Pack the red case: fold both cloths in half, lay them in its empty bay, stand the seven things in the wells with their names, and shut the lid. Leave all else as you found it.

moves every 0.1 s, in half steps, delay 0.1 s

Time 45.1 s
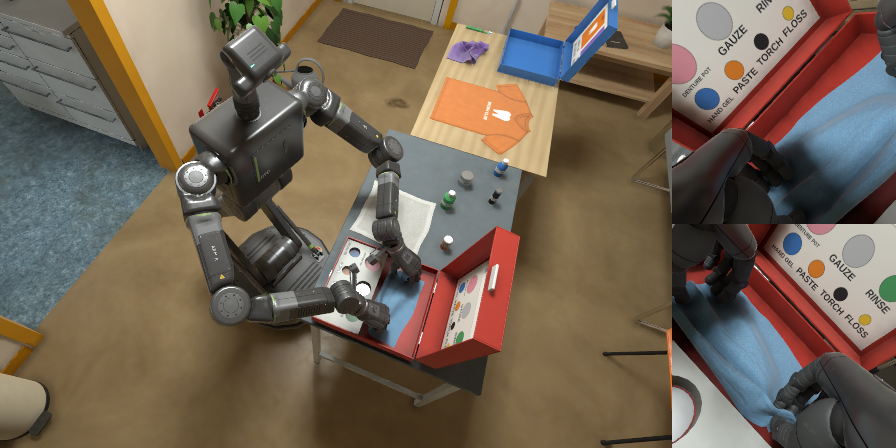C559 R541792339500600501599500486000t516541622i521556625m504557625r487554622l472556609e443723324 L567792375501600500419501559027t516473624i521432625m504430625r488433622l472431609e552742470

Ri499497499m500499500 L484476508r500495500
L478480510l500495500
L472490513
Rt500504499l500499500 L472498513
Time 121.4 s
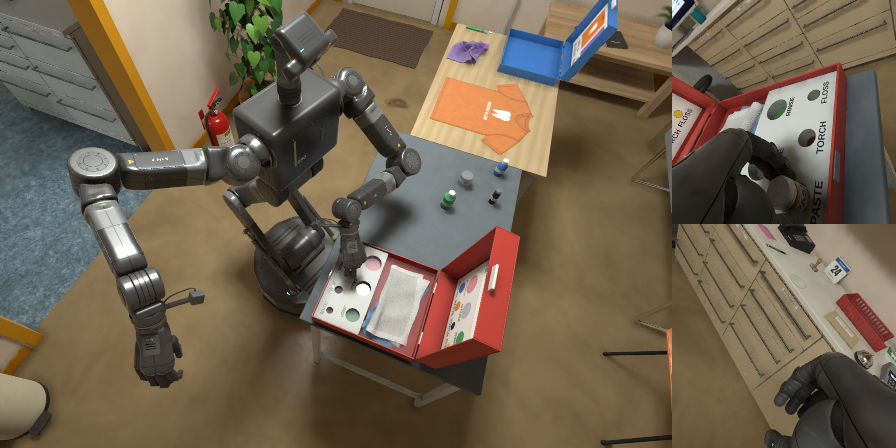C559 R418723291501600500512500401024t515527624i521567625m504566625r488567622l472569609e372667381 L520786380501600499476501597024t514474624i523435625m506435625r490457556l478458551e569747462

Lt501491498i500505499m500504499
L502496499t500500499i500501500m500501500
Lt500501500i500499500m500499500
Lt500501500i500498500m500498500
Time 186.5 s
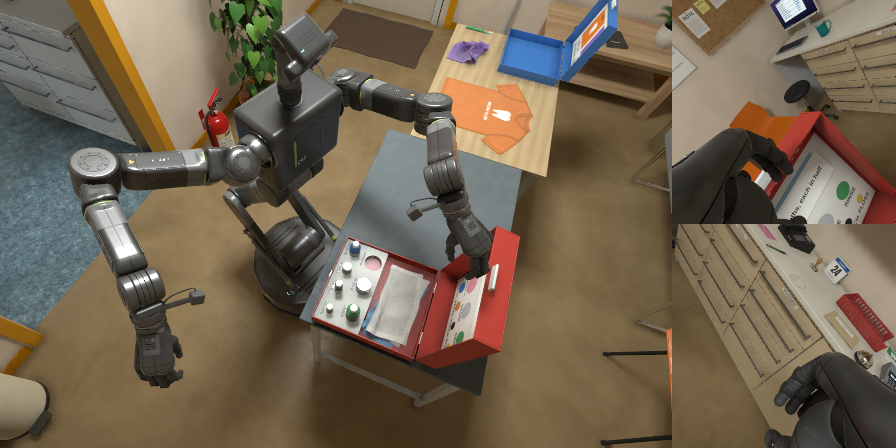C559 R419723291500600500512500401024t515527624i521567625m504566625r488567622l472569609e372668381 L586694340513598484438521576042t515482625i523425626m506424626r490460566l479461560e572674442

L590506484496470495500
L570510487497474497500
L541508493
L516504497499494498500
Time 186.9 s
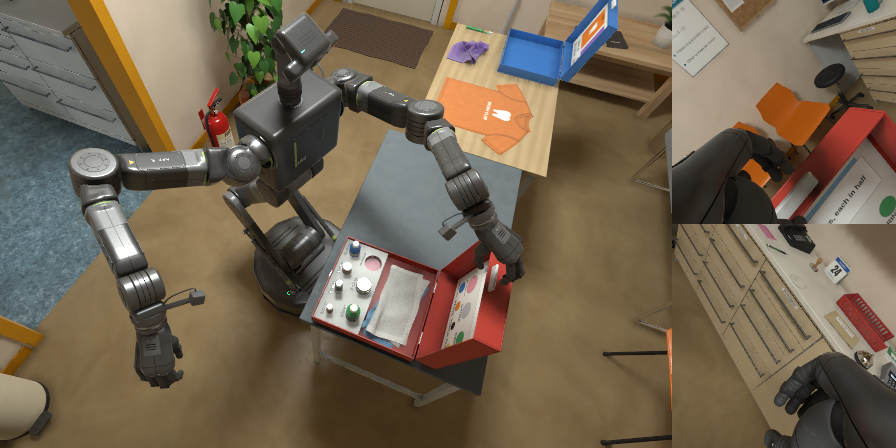C559 R419724291500600500512500401024t515527624i521567625m504566625r488567622l472569609e372668381 L600696336517597485427522564042t515482625i523425626m506424626r490460566l479461560e565675436

hold
hold
hold
hold
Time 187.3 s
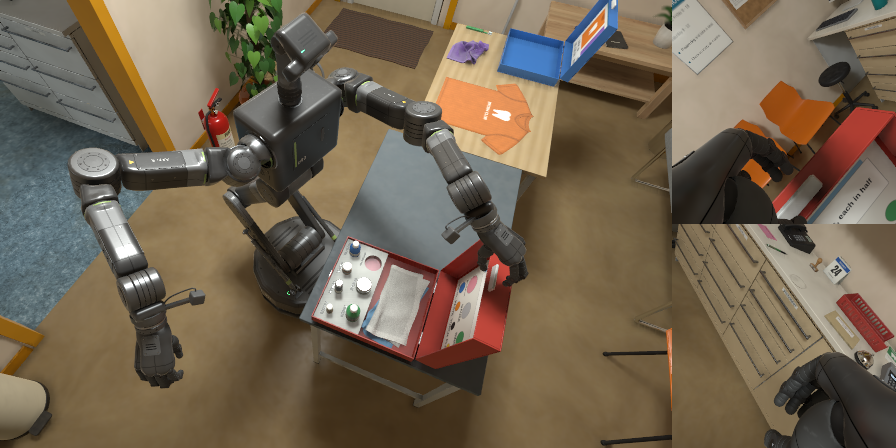C559 R419723291500600500512500401024t515527624i521567625m504566625r488567622l472569609e372668381 L601696336517597485426523564042t515482625i523425626m506424626r490460566l479461560e565675436

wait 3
L497510505
L495522507e512506506
L495530507e514508511
L494528505
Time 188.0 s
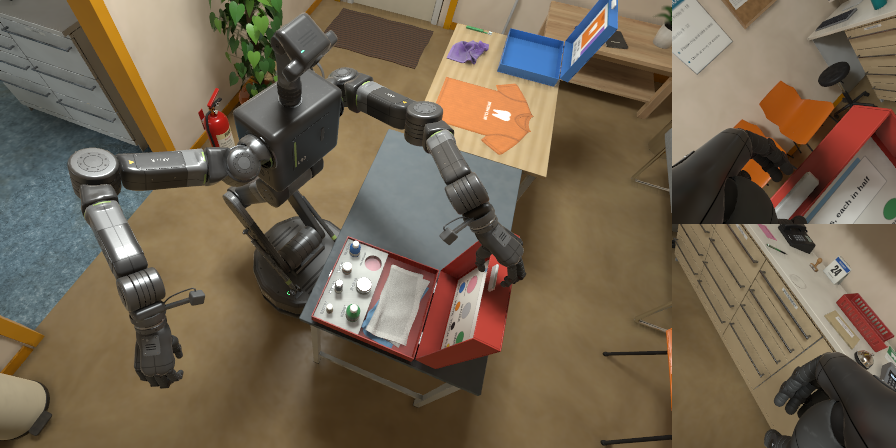C559 R419723291501600500512500401024t515527624i521567625m504566625r488567622l472569609e372667381 L600698337517597485426523564042t515482625i523425626m506424626r490460566l479461560e567676437

L494524505
L494516505
L485504510499498498500
L469496515
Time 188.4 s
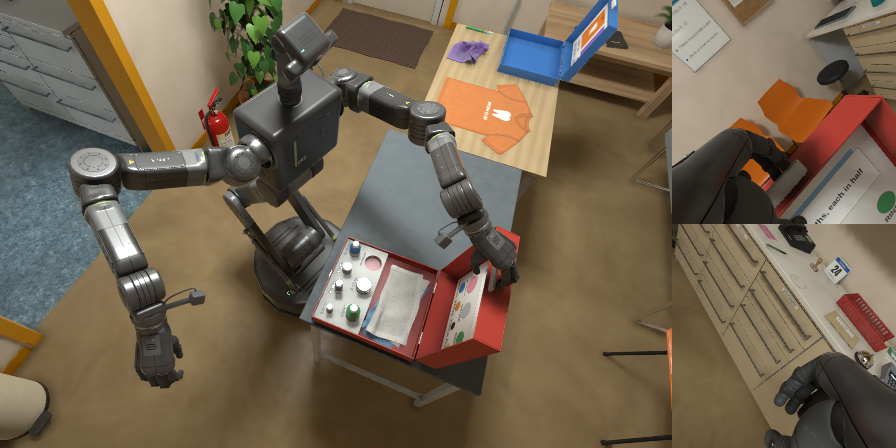C559 R419724291500600500512500401024t515527624i521567625m504566625r488567622l472569609e372668381 L599703337517597485426523564042t515482625i523425626m506424626r490460566l479461560e570678439

L446488526497496497500
L426486532496496495500
L408488542495494494500
L396492546494494492500e508480516
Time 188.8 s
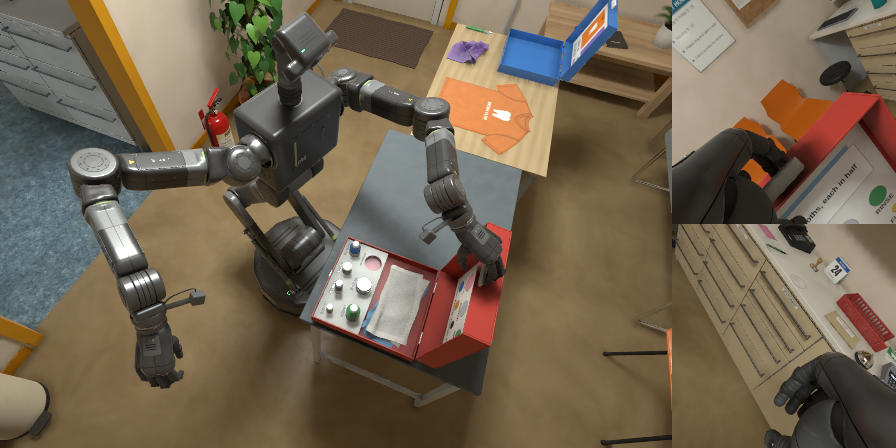C559 R419724291500600500512500401024t515527624i521567625m504566625r488567622l472569609e372668381 L588701342520596483425527561043t515482625i523424626m506424626r490460566l479461560e573676443

L393500549492492491500e502478512
L393508546492494491500i500501499e492478499
L405514541494494492500
L417516537497494493500
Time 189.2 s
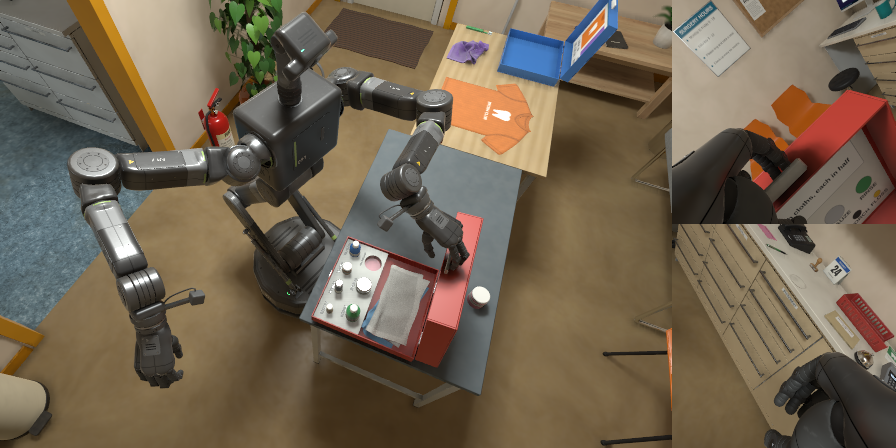C559 R418723291501600500512500401024t515527624i521567625m504566625r488567622l472569609e372667381 L568702350527594479425535556043t515482625i523424625m506424626r490460566l479461560e573672445

L436516529497496493500
L452514521498498494500
L470510514497498497500i500500501
L482506510499498498500
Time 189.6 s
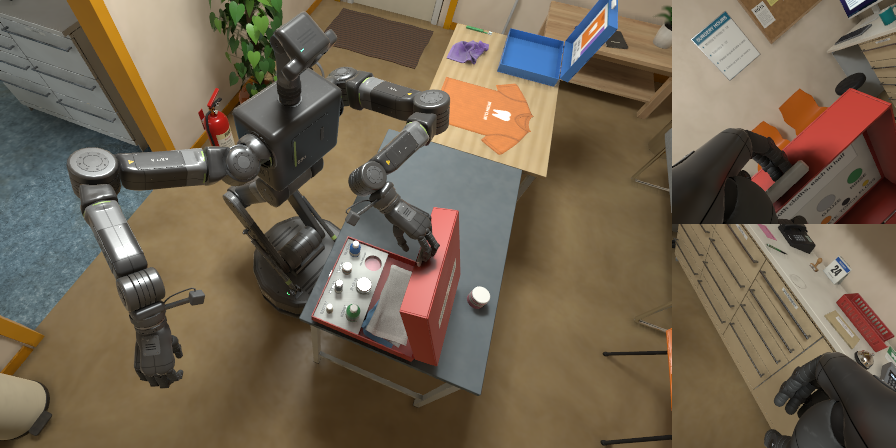C559 R418724291501600500512500401024t515527624i521567625m504566625r488567622l472569609e372667381 L556705355532592477425540553042t515482625i523425625m506424626r490460566l479461560e571672442

L491502505
hold
L501500502
hold
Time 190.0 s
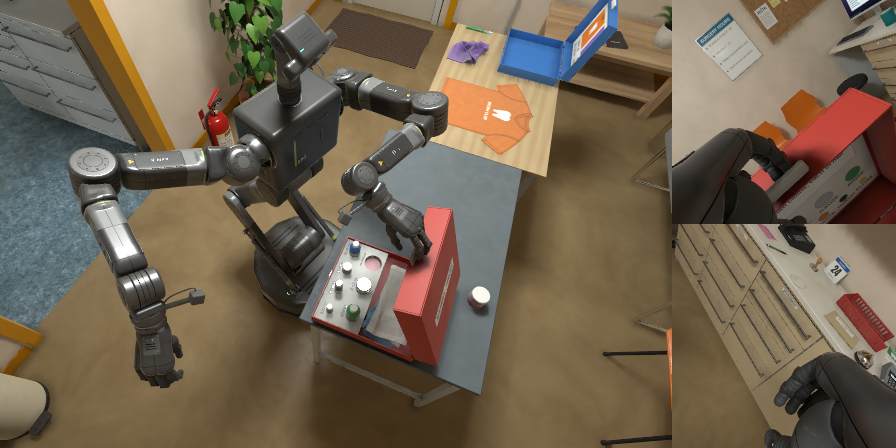C559 R418723291501600500512500401024t515527624i521567625m504566625r488567622l472569609e372667381 L554705356533592477425540552042t515482625i523425626m506424626r490460566l479461560e571672442

hold
hold
hold
L504498502
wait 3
L495474504t500502500i500498500m500498500
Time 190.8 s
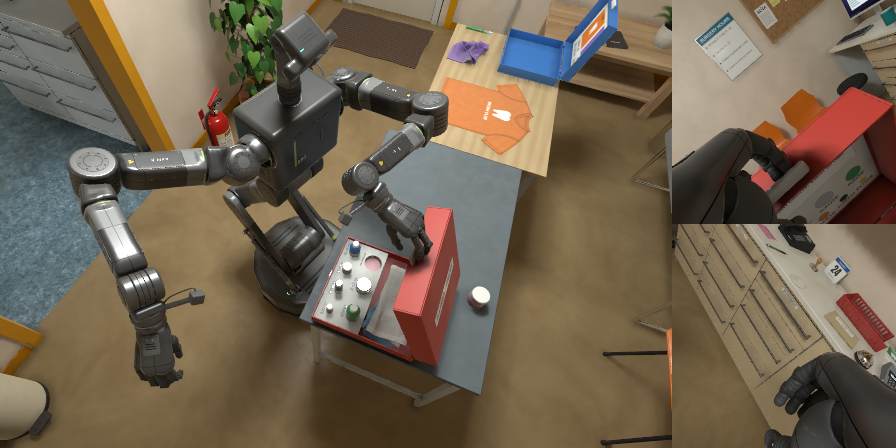C559 R418723291501600500512500401024t515527624i521567625m504566625r488567622l472569609e372667381 L554705356533592477425540552042t515482625i523425626m506424626r490460566l479461560e571672442

L494452508t500507500i500492500m500493500
L507446525501504502500t500513500i500487500m500488500e509470524
L531462547503510503500t500514500i500487500m500487500e536480551
L560476570504516505500e563494580
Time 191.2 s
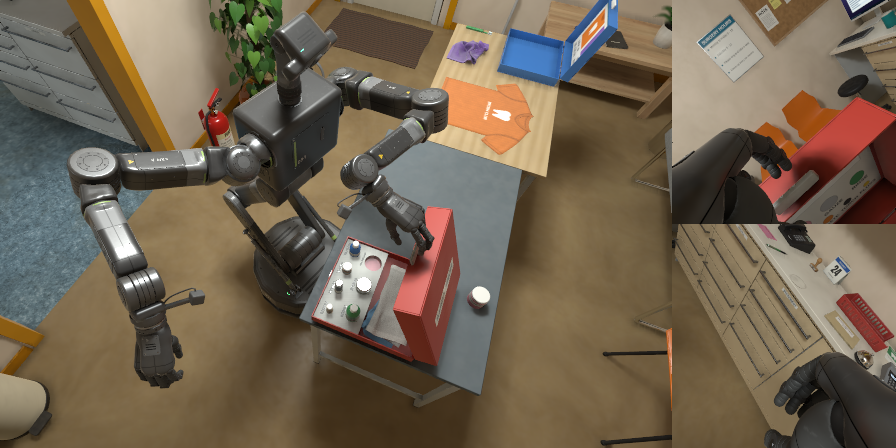C559 R418724291501600500512500401024t515527624i521567625m504566625r488567622l472569609e372667381 L554698358532592477426540554061t515491625i524414626m506415626r490460566l479461560e573668446

L575484583505520506500e576504606
L585490588506522508500
L586498590506522508500
L585508585508522509500
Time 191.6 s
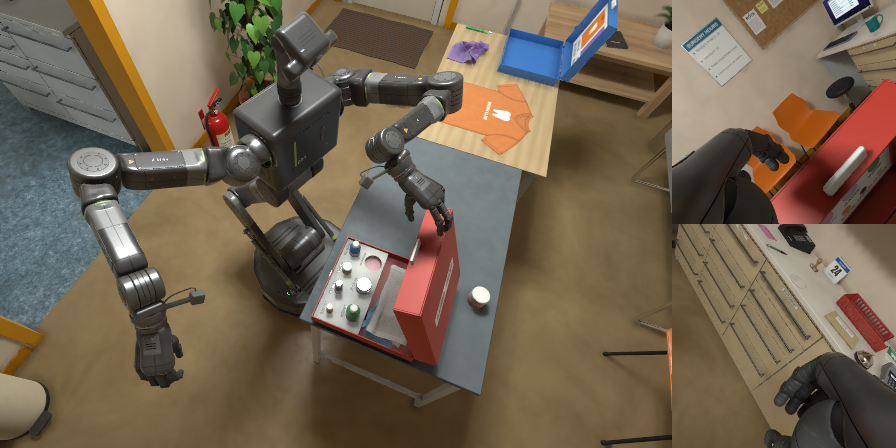C559 R419723291501600500512500401024t515527624i521567625m504566625r488567622l472569609e372668381 L568695374525594476432535564074t515498625i524409626m506409626r490460566l479461560e588671468

L585514583509522508500e547534627
L587524581508522506500
L587530581508522506500
L586540577508520506500
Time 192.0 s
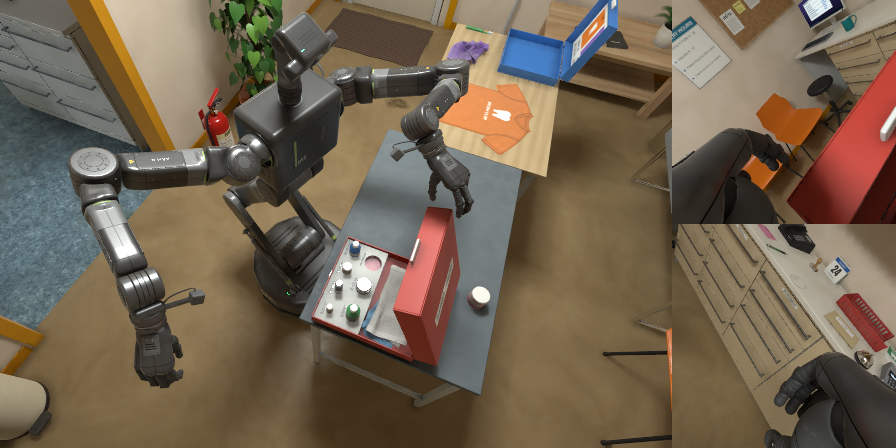C559 R418723291501600500512500401024t515527624i521567625m504566625r488567622l472569609e372668381 L584699389518596478441529575074t515498625i524409626m506409626r490460566l479461560e595678492

L586544574508520506500
L586550571508520506500e499538597
L584554568509520505500
L583558567509520505500
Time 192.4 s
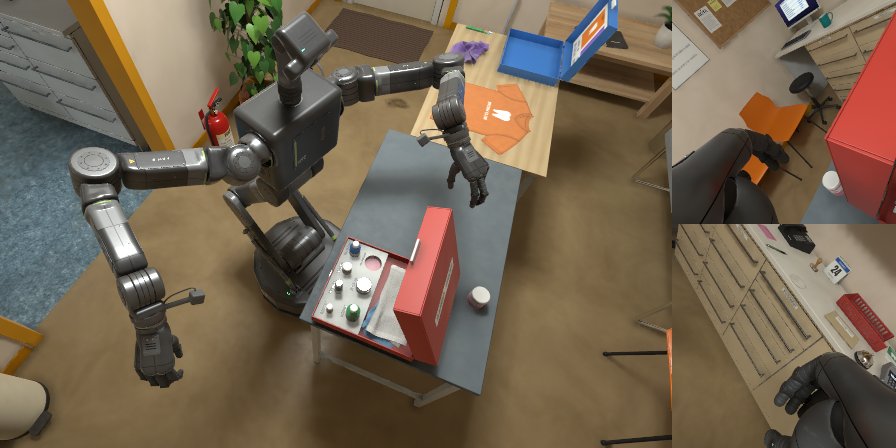C559 R419723291501600500512500401024t515527624i521567625m504566625r488567622l472569609e372668381 L600708403511598481450522584074t515498625i524409626m506409626r490460566l479461560e596686511

L583562567508520504500
L581564565508518504500
L581566565508518504500
L579566562511518504500
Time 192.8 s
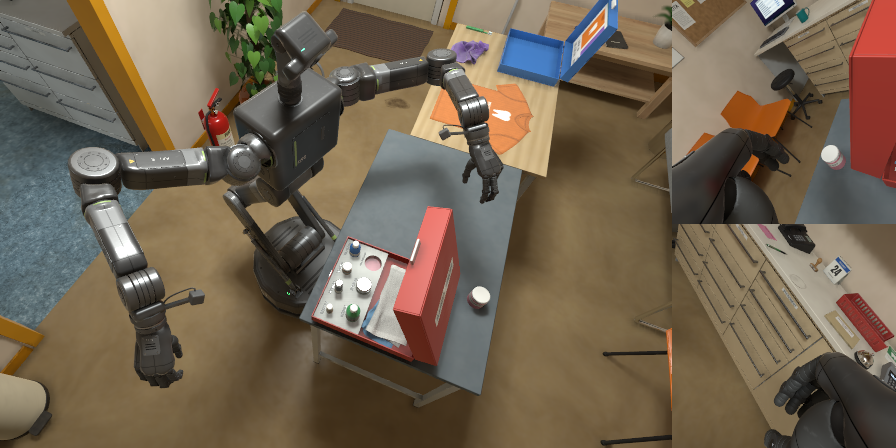C559 R418723291501600500512500401024t515527624i521567625m504566625r488567622l472569609e372668381 L615720416506599486461516591074t515498625i524409626m506409626r490460566l479461560e594693522

L578568561511518504500
L576570559511518504500
L576572559510518502500e498516507
L572568557511516501500
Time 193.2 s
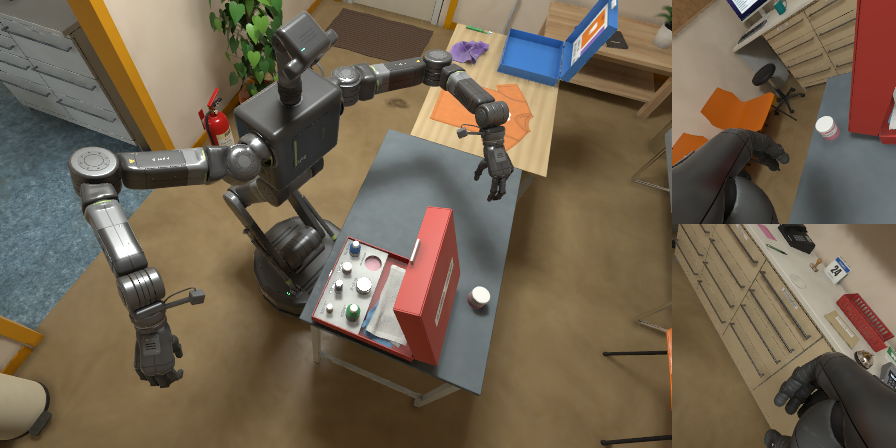C559 R418723291501600500512500401024t515527624i521567625m504566625r488567622l472569609e372668381 L629733428502600492472508596074t515498625i524409626m506409626r490460566l479461560e593697525

L564564554511514501500
L551554544510512502500
L539542532508510501500
L525524518
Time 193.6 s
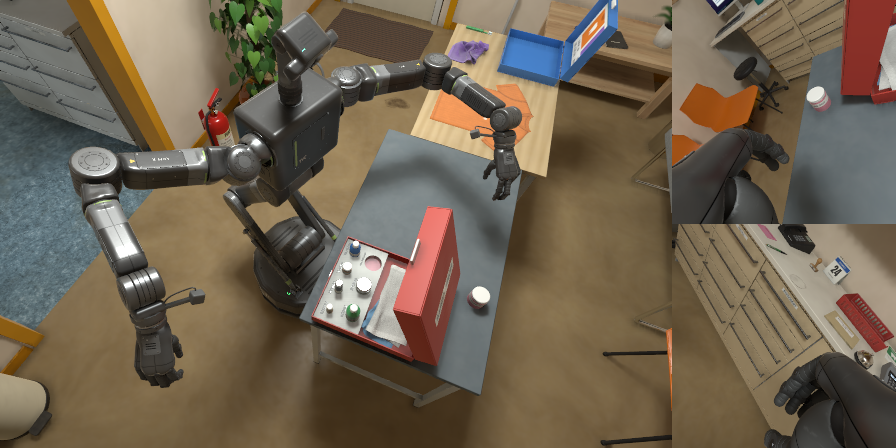C559 R419723291501600500512500401024t515527624i521567625m504566625r488567622l472569609e372668381 L641745437500600498480502598074t515498625i524409626m506409626r490460566l479461560e593700524

hold
hold
hold
hold
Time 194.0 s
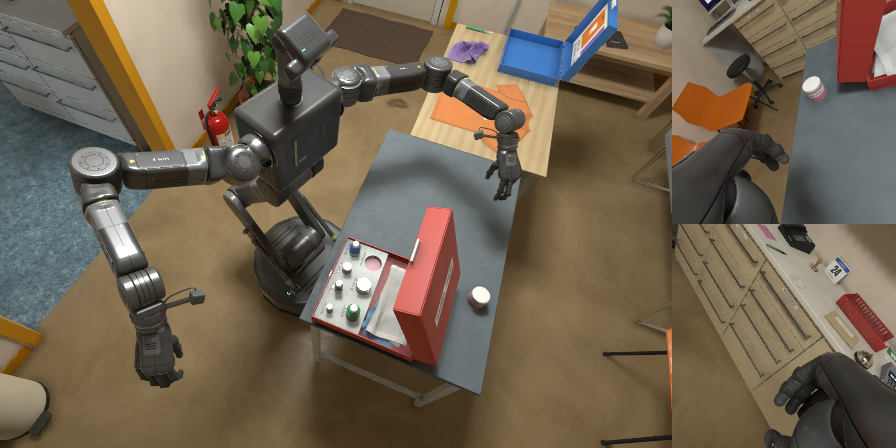C559 R419723291501600500512500401024t515527624i521567625m504566625r488567622l472569609e372668381 L643747439500600500482500598074t515498625i524409626m506409626r490460566l479461560e593701523

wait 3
B500500497
B500502487
B501503473
L500500500 B501505459
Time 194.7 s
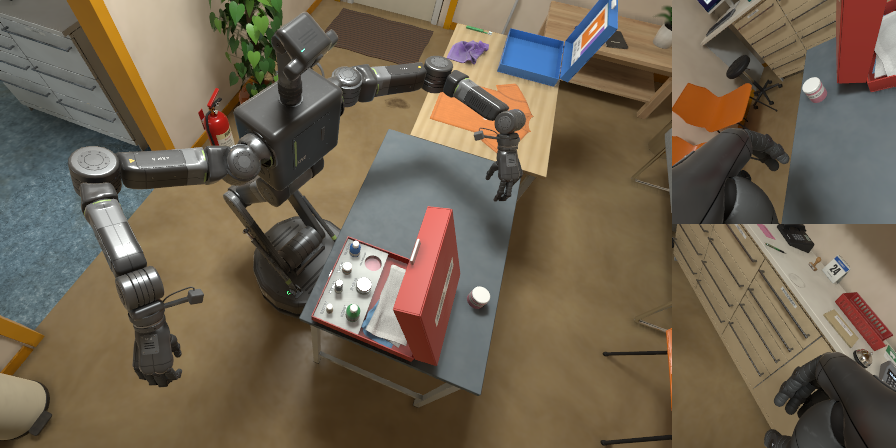C559 R415724292501600500509500400024t515527624i521567625m504566625r488567622l472569609e370668385 L643747435500600500484500599074t515498625i524409626m506409626r490460566l479461560e596701519

B501506446
B501507437
B501508429
B502508424
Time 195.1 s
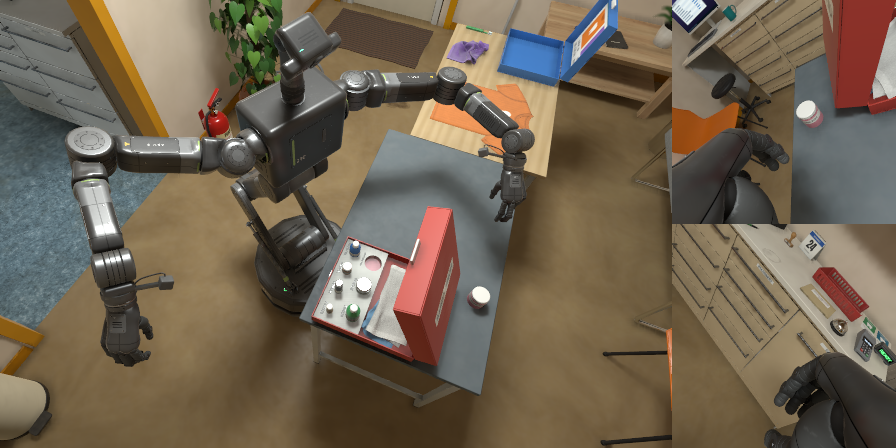C559 R391723306500600500493500400024t515527624i521567625m504566625r488567622l472569609e361668406 L639747410500600500500500600074t515498625i524409626m506409626r490460566l479461560e607701499

B502508422
B502508423
B501508428
B501508434
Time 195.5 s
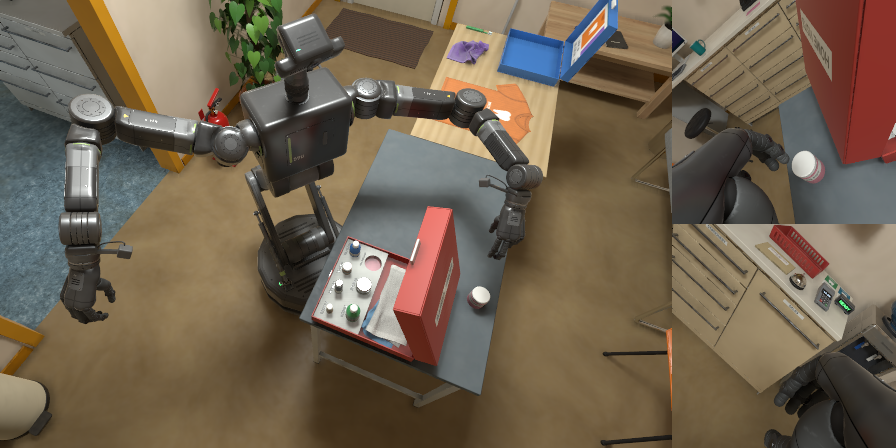C559 R362723330501600500472500404024t515527624i521567625m504566625r488567622l472569609e355668434 L627747377500600500522500597074t515498625i524409626m506409626r490460566l479461560e615701471

B501507444
B501505456
B501503470
B500501484
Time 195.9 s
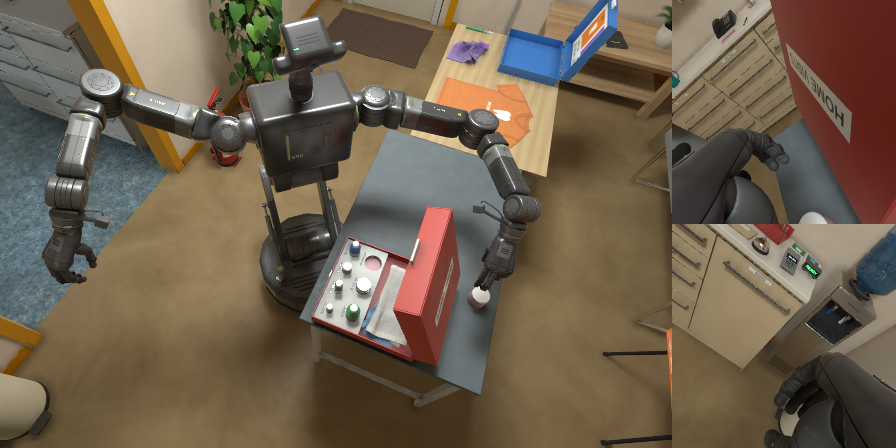C559 R346723350500600500457500410024t515527624i521567625m504566625r488567622l472569609e354668452 L615747357500600500537500593074t515498625i524409626m506409626r490460566l479461560e617701453

hold
hold
L500498500
hold
